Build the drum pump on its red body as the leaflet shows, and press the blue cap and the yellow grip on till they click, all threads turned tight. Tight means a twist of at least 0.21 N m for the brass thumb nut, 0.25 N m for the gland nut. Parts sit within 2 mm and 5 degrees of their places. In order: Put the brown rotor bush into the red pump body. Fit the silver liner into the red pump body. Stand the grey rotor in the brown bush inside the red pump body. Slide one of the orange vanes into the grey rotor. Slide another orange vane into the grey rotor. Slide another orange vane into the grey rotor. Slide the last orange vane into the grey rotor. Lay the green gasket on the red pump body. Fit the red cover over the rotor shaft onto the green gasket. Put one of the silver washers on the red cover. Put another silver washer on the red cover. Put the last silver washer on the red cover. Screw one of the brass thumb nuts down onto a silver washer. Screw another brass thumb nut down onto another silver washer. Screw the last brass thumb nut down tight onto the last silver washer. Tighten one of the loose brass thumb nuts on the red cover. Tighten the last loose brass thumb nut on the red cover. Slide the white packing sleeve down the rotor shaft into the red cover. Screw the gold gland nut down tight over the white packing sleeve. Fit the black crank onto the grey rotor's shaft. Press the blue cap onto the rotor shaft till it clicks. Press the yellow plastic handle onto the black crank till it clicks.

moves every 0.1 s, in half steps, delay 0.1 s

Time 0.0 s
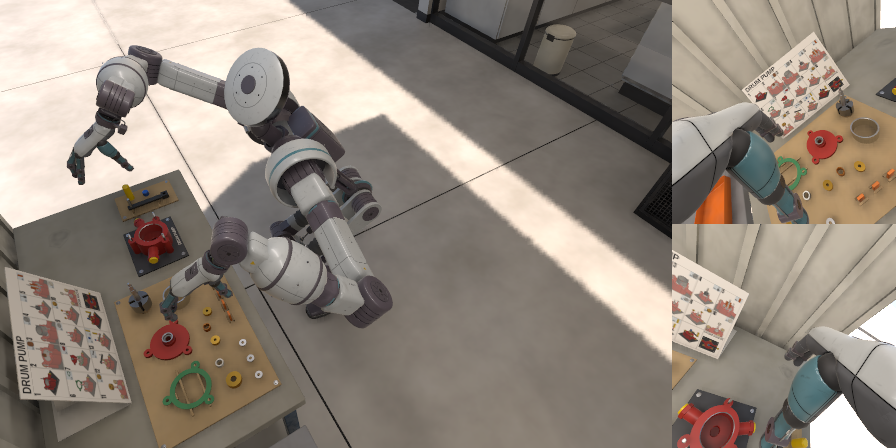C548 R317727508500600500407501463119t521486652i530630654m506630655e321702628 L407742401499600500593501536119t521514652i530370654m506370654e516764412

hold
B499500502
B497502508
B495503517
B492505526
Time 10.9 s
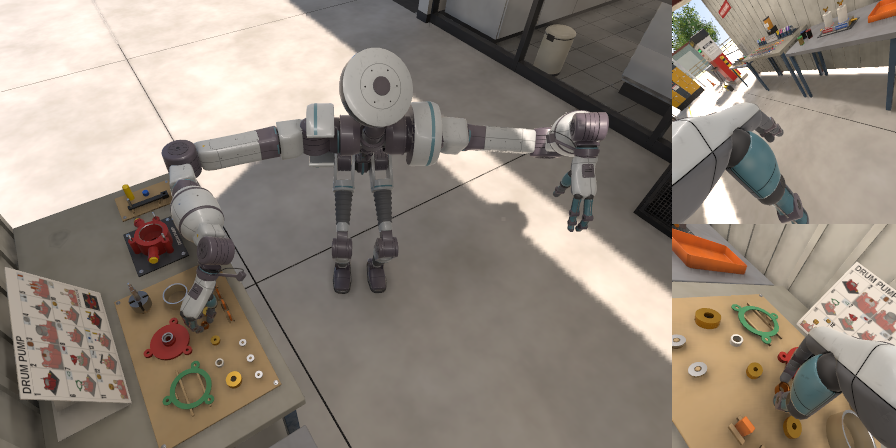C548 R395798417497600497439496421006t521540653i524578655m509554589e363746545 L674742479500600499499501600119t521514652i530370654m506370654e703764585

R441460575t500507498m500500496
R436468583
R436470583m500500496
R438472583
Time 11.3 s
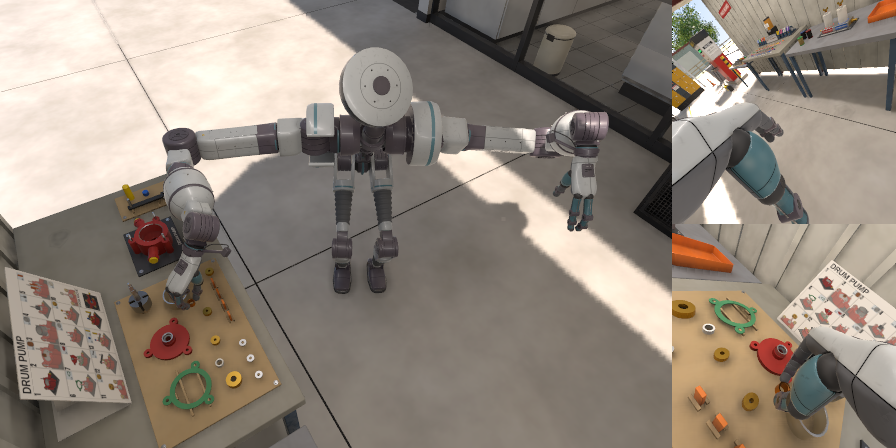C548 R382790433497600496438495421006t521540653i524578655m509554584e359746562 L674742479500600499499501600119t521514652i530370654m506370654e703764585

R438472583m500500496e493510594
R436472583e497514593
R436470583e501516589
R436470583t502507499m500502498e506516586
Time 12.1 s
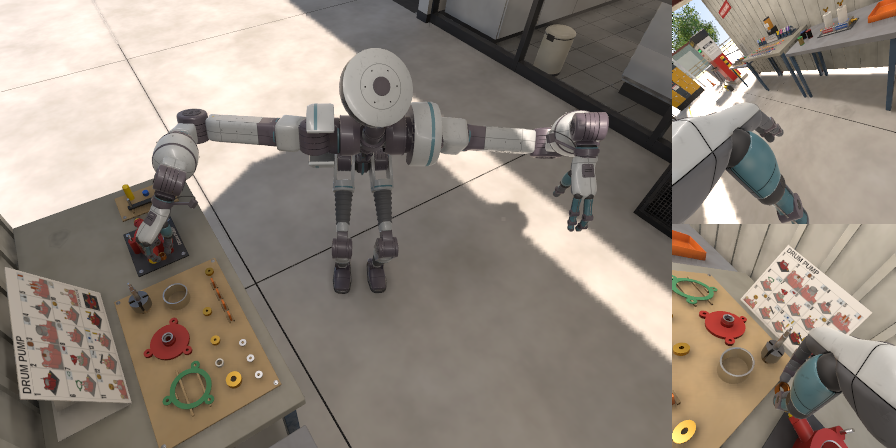C548 R354777469497600496438495421007t522540654i524578655m509556578e360752602 L674742479500600499499501600119t521514652i530370654m506370654e703764585

R436492583e522518577
R436514583e525516579
R441532577e526518573
R448548568e527518567
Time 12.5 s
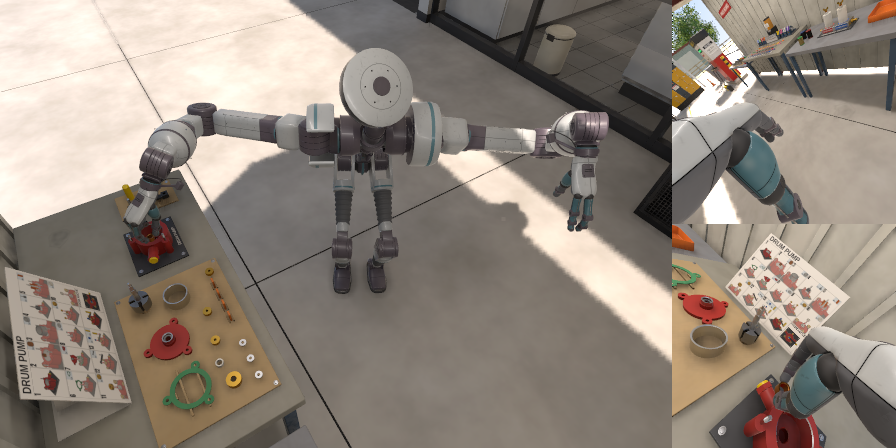C548 R340777487497600496438495421007t522540654i524578655m509556578e365756619 L674742479500600499499501600119t521514652i530370654m506370654e703764585

R459552552e522514550
R474540532e515510533
R487524516
R495510505
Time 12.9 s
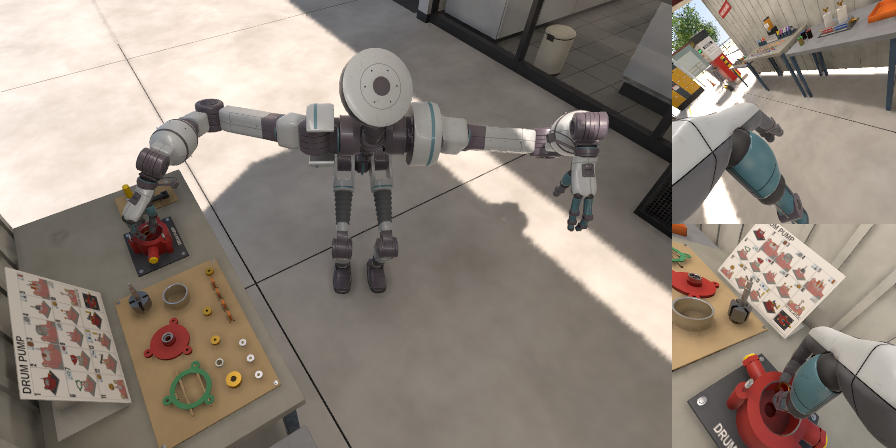C548 R332787497497600496438495421007t522540654i524578655m509556578e370759631 L674742479500600499499501600119t521514652i530370654m506370654e703764585

hold
hold
R503500509
R506502515
R505502519
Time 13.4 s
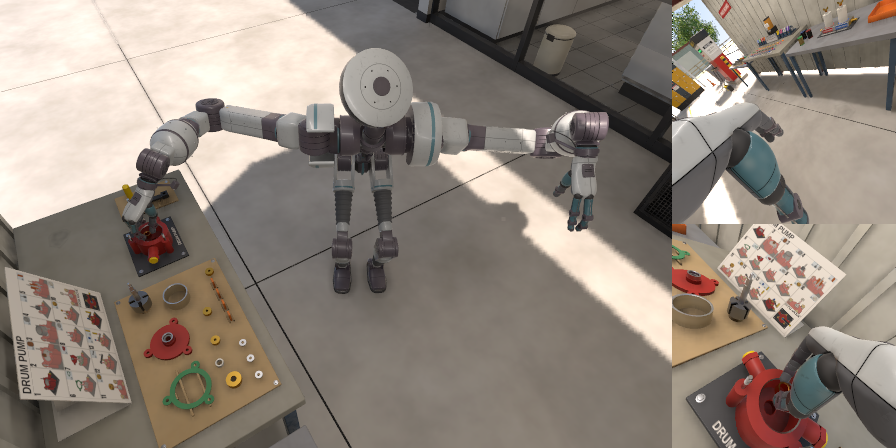C548 R332787498497600497438495421007t522540654i524578655m509556578e371759632 L674742479500600499499501600119t521514652i530370654m506370654e703764585

R506500515
R503500509
hold
R500500500
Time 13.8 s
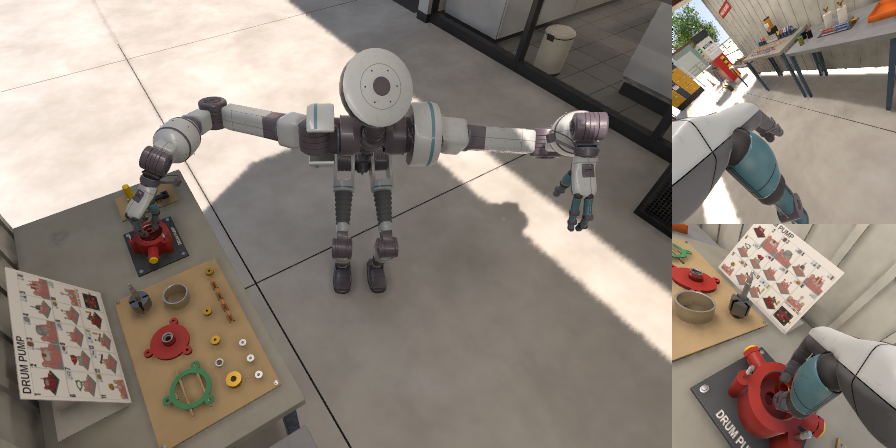C548 R333788502497600497438495421007t522540654i524578655m509556578e372759635 L674742479500600499499501600119t521514652i530370654m506370654e703764585

hold
hold
R500504500
R500510498
R500520498e500506502
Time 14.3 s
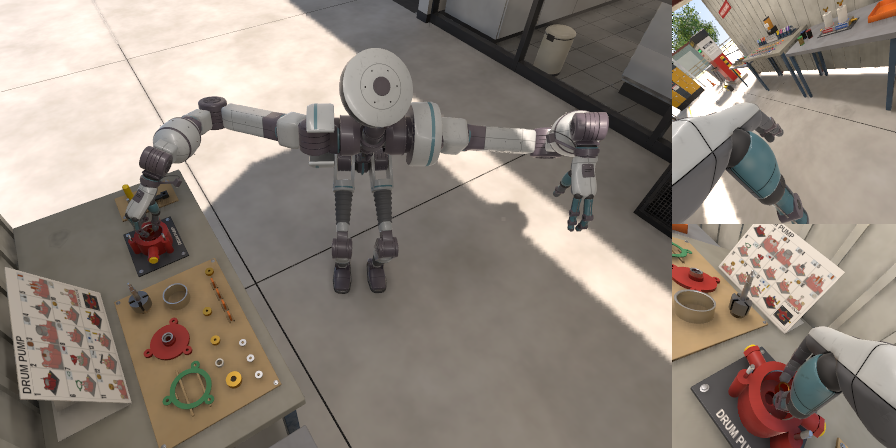C548 R333788502497600497438495421007t522540654i524578655m509556578e372759635 L674742479500600499499501600119t521514652i530370654m506370654e703764585

R500526500e501508504
R500520500e501504504
Re502502502
hold
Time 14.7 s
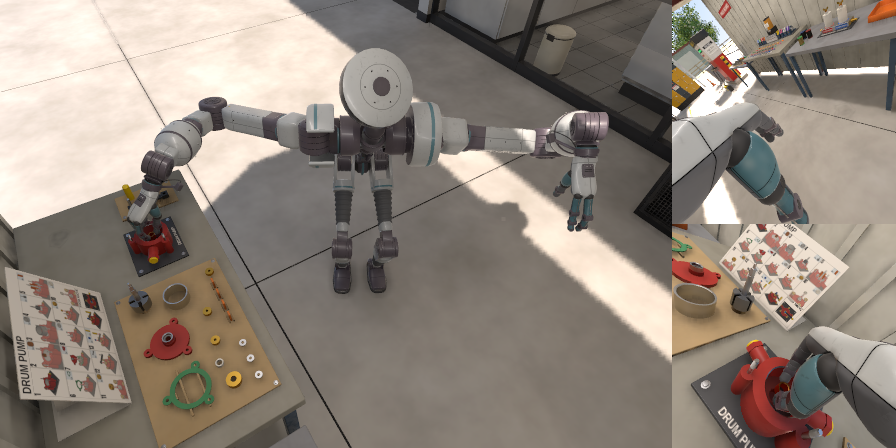C548 R333793501497600497438496421007t522540654i524578655m509556578e373760636 L674742479500600499499501600119t521514652i530370654m506370654e703764585

hold
R500500502
R500502502
R500504500
R502506500
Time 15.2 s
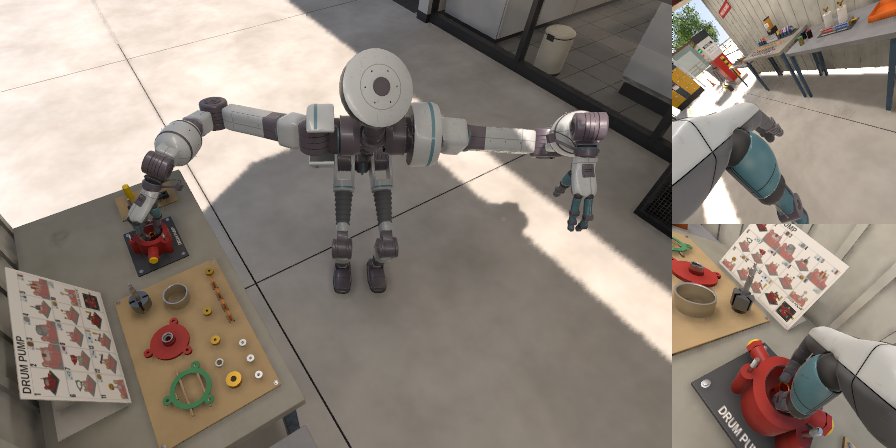C548 R333793502497600497438495421007t522540654i524578655m509556578e373760636 L674742479500600499499501600119t521514652i530370654m506370654e703764585

hold
R500502500
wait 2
Rt500506498i500496499
Rt500502500i500499500
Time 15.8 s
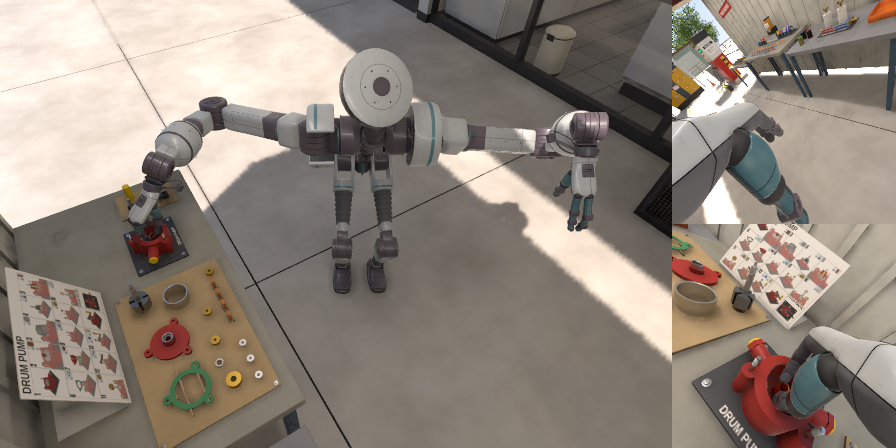C548 R333794502497600497438495421007t522540654i524578655m509556578e373760636 L674742479500600499499501600119t521514652i530370654m506370654e703764585

Rt500499500i500501500
hold
Rt500499500
R500496500t500499500i500501500
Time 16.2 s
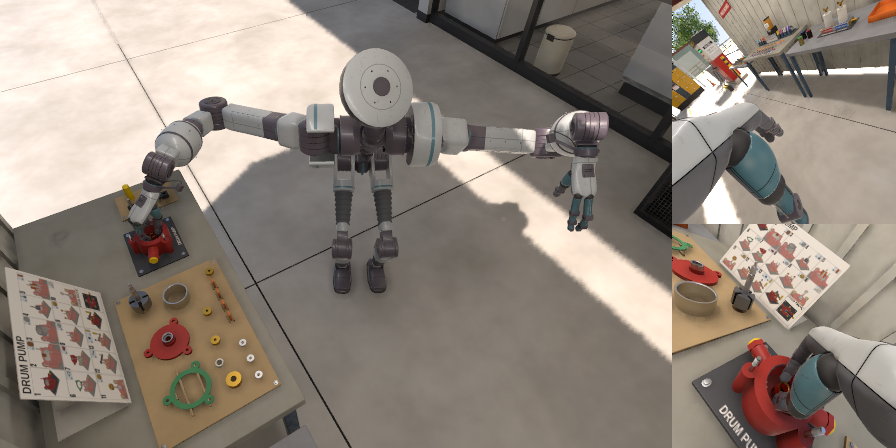C548 R333794502497600497438495421009t521538654i524579655m509556578e373760636 L674742479500600499499501600119t521514652i530370654m506370654e703764585

R500484500t501498500i500502500
R500468500t501497500m500500502
R500450500t500497500m500499507e493498491
R500438500i499500500m500498509e490500486
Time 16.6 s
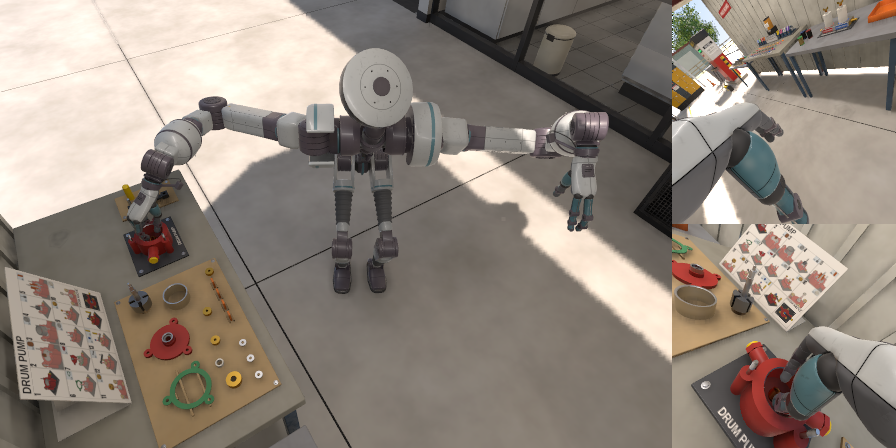C548 R333790502497600497438495421012t522536654i524581655m509556579e373759636 L674742479500600499499501600119t521514652i530370654m506370654e703764585

R500446500m500498509
R500462500t500500499m500500507
R500480500m500499504
Rm500500503
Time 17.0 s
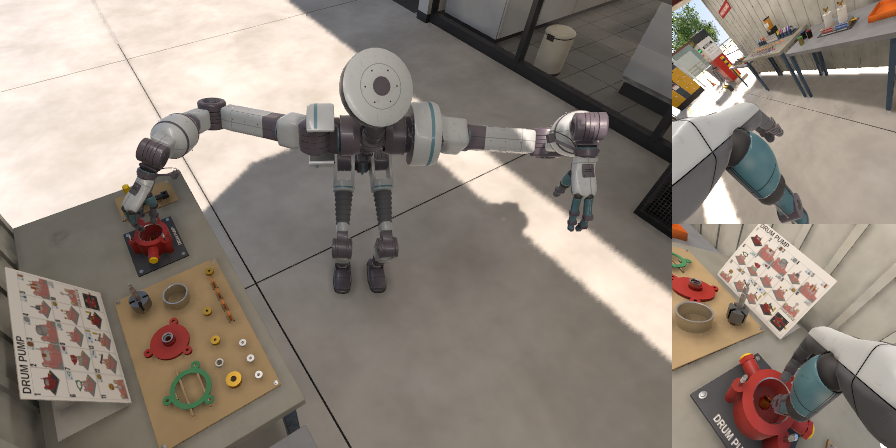C548 R333779502497600496438495421013t522535654i523581655m509554589e371759633 L674742479500600499499501600119t521514652i530370654m506370654e703764585

hold
Rm499501502
Ri500501500
Rt518505501i500514501m499500507
Rt548529491i500547497m498513538
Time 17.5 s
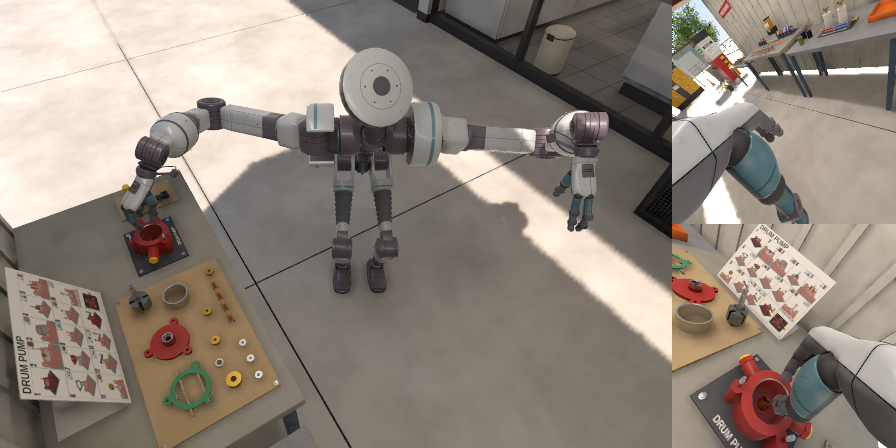C548 R333778502497600497438495421013t522535653i523582655m508554593e371758633 L674742479500600499499501600119t521514652i530370654m506370654e703764585

Rt562552472i504575481m497565561
Rt546569453i509574469m497620536
Rt506570445i513547473m500621495
Rt488547462i511520485
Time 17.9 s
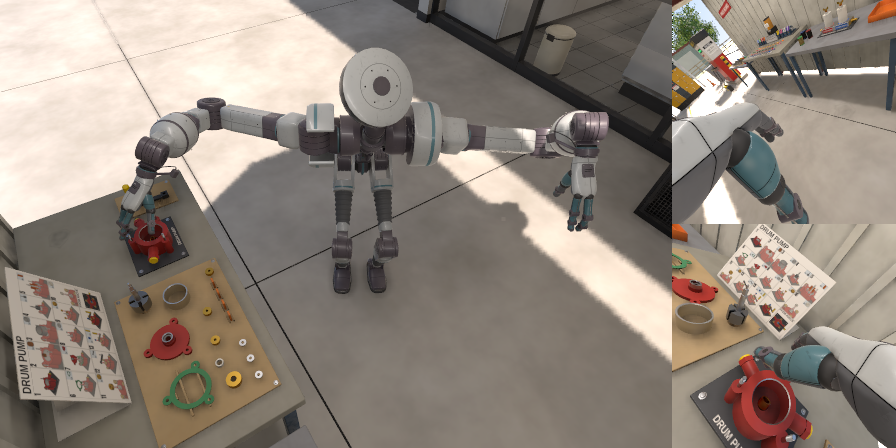C548 R333778502497600497438495421038t590592620i528661635m504640655e371758633 L674742479500600499499501600119t521514652i530370654m506370654e703764585

Rt492519483i506508492m502517489
Rt498500501i498491509m500491507
Rt498480513i489455529m499444525
Rt484465517i488413533m500393501
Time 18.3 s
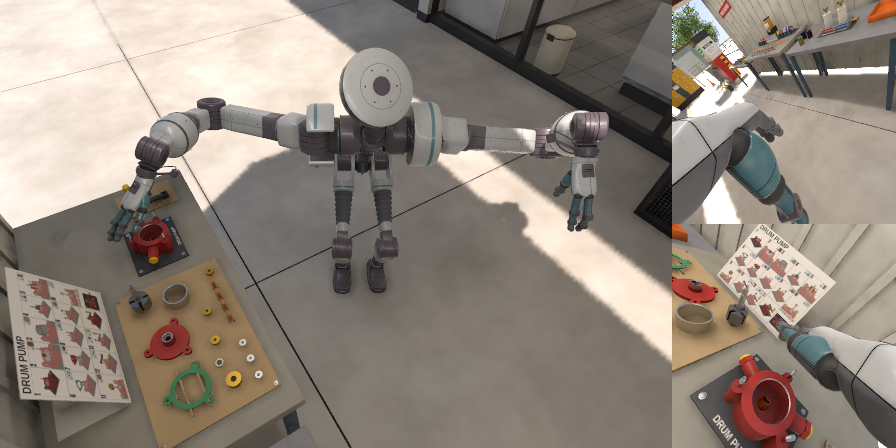C548 R333778502497600497438495421030t579622596i535669629m506676638e371758633 L674742479500600499499501600119t521514652i530370654m506370654e703764585

Rt469451509i493403519m502387457
Rt460449495i499434503m503427444
Rt470464491i502469496
Rt483481493i501491498m501496488
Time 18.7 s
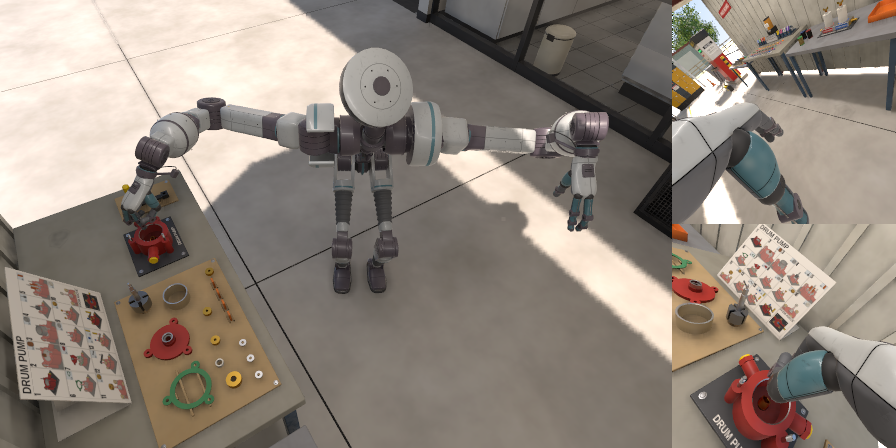C548 R333778502497600497438495421000t544569607i525569656m508556604e371758633 L674742479500600499499501600119t521514652i530370654m506370654e703764585

Ri500498499m500499493
R500502500500502500500t498498498i500498499m500500494
R496518499498510502500t498498498i500496499
R494538499495518505500i501495499e506506511
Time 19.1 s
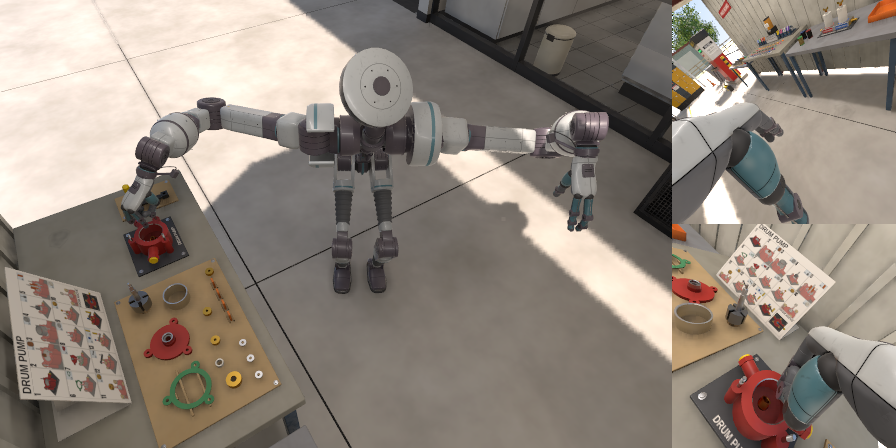C548 R333779502497600496437495422000t532555601i525564655m508554594e371758633 L674742479500600499499501600119t521514652i530370654m506370654e703764585

R492548499493522505500e506512513
R494550499493520505500t498500499i500497499e506510511
R496544499497512504500e504502511
R498538500e501500504
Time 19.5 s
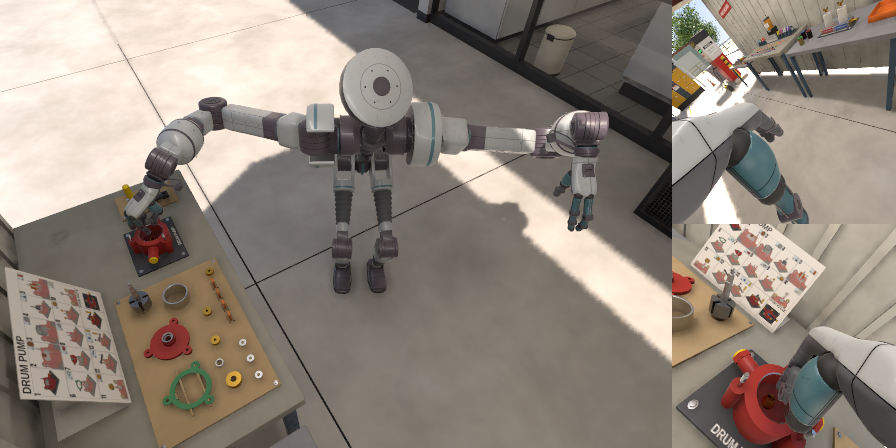C548 R331789501493599493427490433000t530555600i526561654m508554593e373760635 L674742479500600499499501600119t521514652i530370654m506370654e703764585

R500526500i500499500e501502506
R500518500e501502504
R502512502e501502504
R502510502e501502504
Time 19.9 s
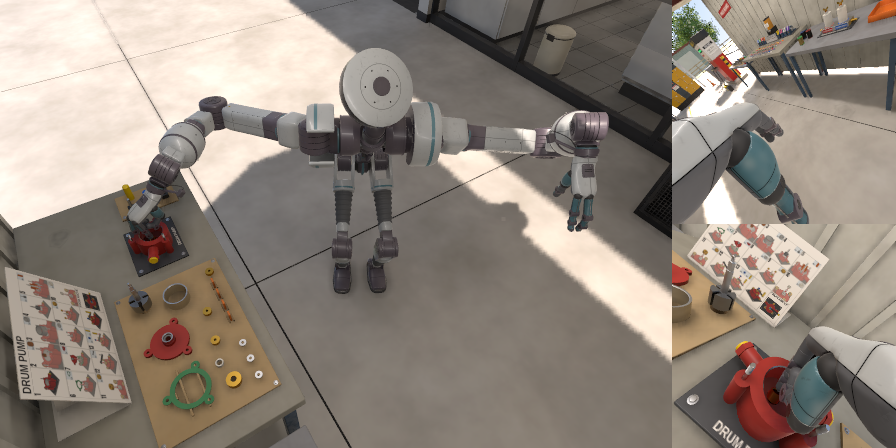C548 R331794501492599493426490433000t529555600i526560654m508554593e373760636 L674742479500600499499501600119t521514652i530370654m506370654e703764585

R504506503e501502504
R505502505e503502505
R505500507
R505500505
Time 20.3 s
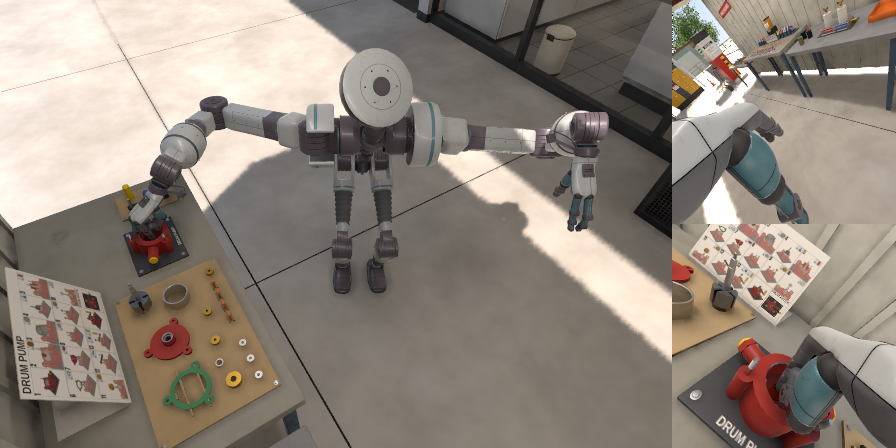C548 R332795502492599493426490433000t529554600i526560654m508554593e374760637 L674742479500600499499501600119t521514652i530370654m506370654e703764585

R504500503
hold
hold
R500480500
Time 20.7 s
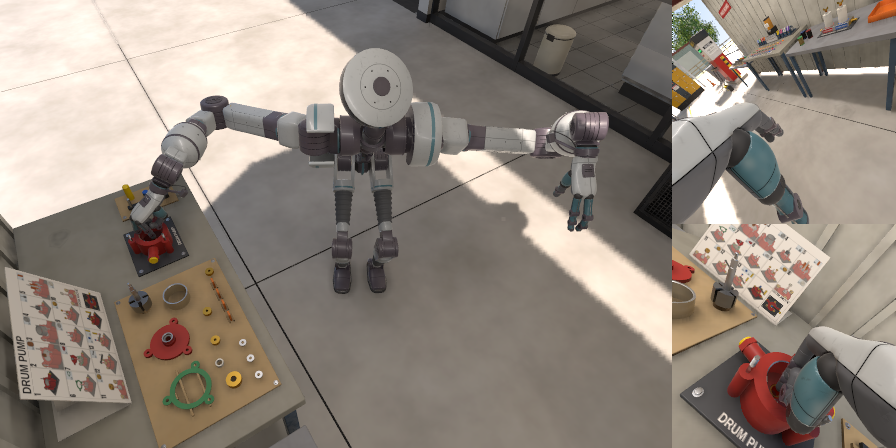C548 R333795503492599493426490433000t529554600i526560654m508554593e374760638 L674742479500600499499501600119t521514652i530370654m506370654e703764585

R500456500e495498493
R500436498503488496500e490496486
R501426494505476495500e487490480
R501436492507476495500e487488478 Le500498500
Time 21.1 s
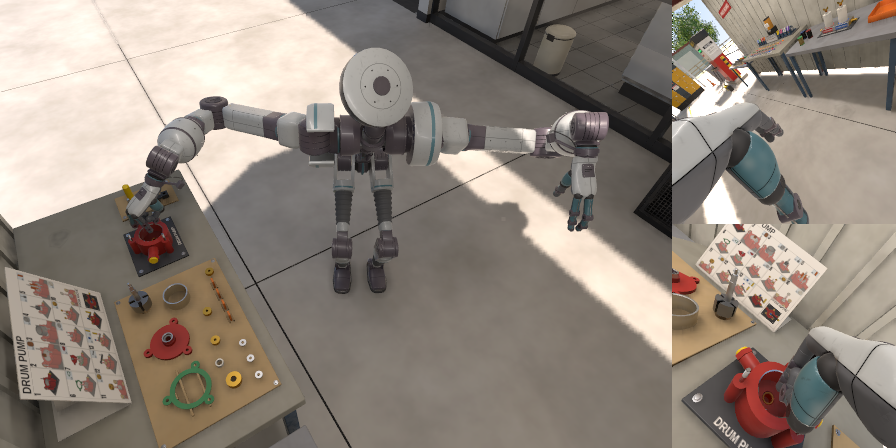C548 R333785503494600494430492429000t529554600i526560654m508554593e373760637 L674742479500600499499501600119t521514652i530370654m506370654e703764585

R501456494505484497500
R501478496503492496500
hold
hold
